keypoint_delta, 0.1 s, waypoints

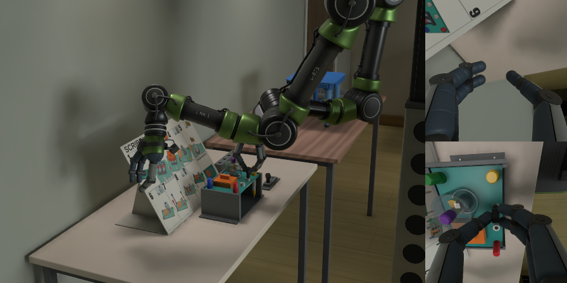R 100 685 1740, -5 100 3, 92 6 -38, 6, tips 0 -13 145, 12 11 146, -12 10 146. L -219 627 1502, -38 92 7, 45 25 -86, 30, tips 0 24 145, 12 -23 147, -12 -23 146. Base. Camera 1579, -1 32 95, 100 2 0

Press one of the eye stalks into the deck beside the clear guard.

R499500501506501497495500501t500503499i500497499m500497499 L499500500499500504503502496t500499499i500500500m500501500 B501501500
